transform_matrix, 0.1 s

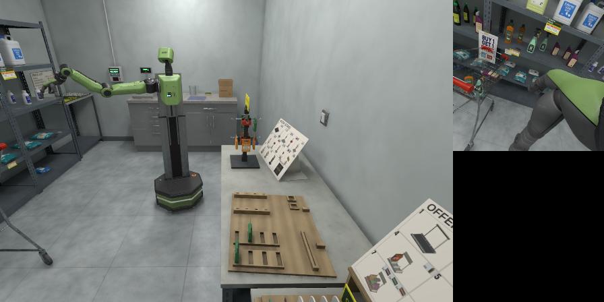R 305 -830 1251, 20 -18 -96, -39 -91 9, 96, tips 15 -12 123, 24 106 124, 7 106 125, -10 40 66. Base. Camera 2165 -143 1579, -87 28 -42, 30 95 1
matrix: 0.896 -0.395 0.203 0.305 -0.362 -0.915 -0.179 -0.830 0.257 0.087 -0.963 1.251; gripper: 0.096; thumb: 0.015 -0.012 0.123; index: 0.024 0.106 0.124; middle: 0.007 0.106 0.125; ring: -0.010 0.040 0.066
base: 0.000 0.000 0.000

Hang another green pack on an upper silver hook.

matrix: 0.896 -0.396 0.199 0.307 -0.364 -0.914 -0.178 -0.829 0.253 0.087 -0.964 1.250; index: 0.023 0.106 0.124; middle: 0.007 0.107 0.125
base: 0.020 0.000 0.001
